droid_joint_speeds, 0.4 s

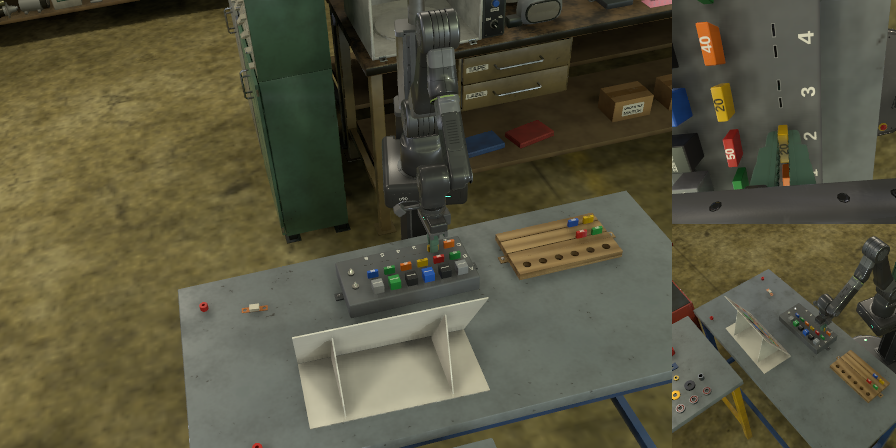R joints -8 36 99 0 46 84, 498 -3 66, 0 0 -100, -97 -24 0, 8. Torso joints 501. Base. Camera 1976 -102 1406, -76 -8 -64, -2 100 -9

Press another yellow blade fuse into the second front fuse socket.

[0.00, 0.00, 0.00, 0.00, 0.00, 0.00, 0.82, 0.000, 0.000, 0.000, 0.000]
